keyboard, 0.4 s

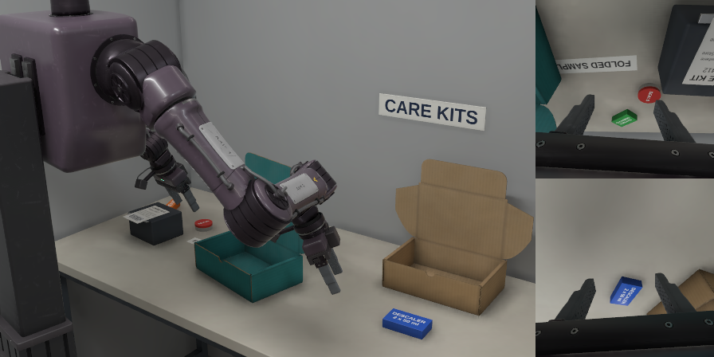R 129 720 1369, 39 92 -3, 15 -3 99, 77. L -251 708 1820, 34 90 26, -64 2 76, 77. Base. Camera 832, -1 33 94, 100 3 0

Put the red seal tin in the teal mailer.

R> d60 f9 s53 e20 j3 L> r1
